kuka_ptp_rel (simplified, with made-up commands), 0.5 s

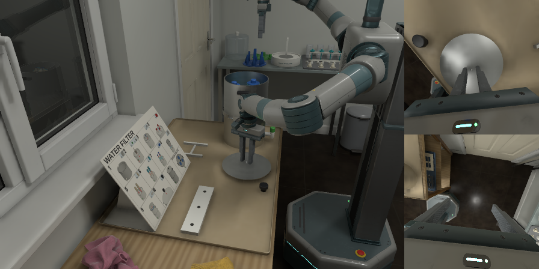R joints 130 65 -108 98 -71 106 -147, 526 -469 405, 0 0 -100, 0 -100 0, 128. L joints 81 61 -101 120 -104 76 -49, 490 326 44, 0 0 -100, 94 -35 0, 26. Torso joints 704. Base. Camera 363 1464 790, 24 -84 -48, -97 -25 -3

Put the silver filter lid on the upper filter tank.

L: PTP_REL {A1 -0.26, A2 -0.13, A3 -0.04, A4 -0.24, A5 -0.12, A6 -0.13, A7 -0.06}
L: GRIP(0.5)
